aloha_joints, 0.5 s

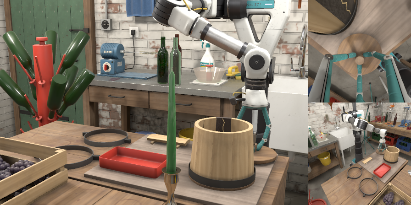R joints 89 11 -117 106 80 -64 -97, 462 82 842, 0 0 -100, -96 -26 0, 28, tips 0 -20 198, 17 10 199, -18 10 199. Torso joints 427. Base. Camera 1633 306 1270, -87 -44 -23, -45 89 0
[1.556, 0.188, -2.042, 1.855, 1.399, -1.125, -1.697, 0.16, 0.000, -0.020, 0.198, 0.017, 0.010, 0.199, -0.018, 0.010, 0.199, 0.427, 0.000, 0.000, 0.000]

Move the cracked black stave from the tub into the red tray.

[1.670, 0.229, -1.954, 1.911, 1.534, -1.204, -1.738, 0.26, 0.000, -0.029, 0.199, 0.026, 0.015, 0.200, -0.026, 0.015, 0.199, 0.428, 0.000, 0.000, 0.000]
